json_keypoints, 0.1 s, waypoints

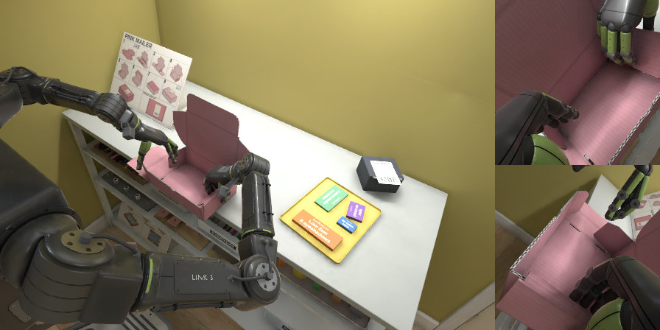R 488 -101 863, 2 9 -100, 3 100 9, 37, tips 15 19 125, 21 71 125, 4 71 125, -12 69 122, -28 68 109. L 431 94 928, -11 -4 -99, -91 40 9, 96, tips 15 10 124, 21 -100 126, 4 -104 125, -13 -104 122, -28 -99 105. Base. Camera 6 -512 1565, 63 40 -67, 58 -81 7
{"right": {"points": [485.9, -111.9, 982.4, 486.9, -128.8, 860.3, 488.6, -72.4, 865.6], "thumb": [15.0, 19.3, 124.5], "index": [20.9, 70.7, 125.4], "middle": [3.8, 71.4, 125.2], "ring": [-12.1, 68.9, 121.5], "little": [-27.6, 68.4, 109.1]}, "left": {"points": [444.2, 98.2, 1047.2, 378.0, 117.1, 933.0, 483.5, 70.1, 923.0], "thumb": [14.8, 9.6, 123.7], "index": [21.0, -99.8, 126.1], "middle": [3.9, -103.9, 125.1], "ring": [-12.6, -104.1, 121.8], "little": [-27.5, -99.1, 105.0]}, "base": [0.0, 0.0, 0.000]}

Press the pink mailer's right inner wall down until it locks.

{"right": {"points": [485.2, -111.8, 981.2, 486.2, -122.0, 859.8, 487.5, -79.7, 863.6], "thumb": [14.2, 31.1, 122.6], "index": [20.9, 64.9, 124.4], "middle": [4.3, 67.3, 124.3], "ring": [-12.0, 68.0, 121.4], "little": [-27.6, 68.2, 109.1]}, "left": {"points": [438.6, 79.7, 1046.4, 372.3, 93.9, 931.9, 477.8, 47.9, 923.2], "thumb": [14.8, 11.4, 123.4], "index": [21.1, -104.3, 124.7], "middle": [3.9, -105.4, 125.6], "ring": [-12.5, -105.1, 121.8], "little": [-28.4, -103.5, 102.3]}, "base": [-0.1, 0.2, 0.001]}
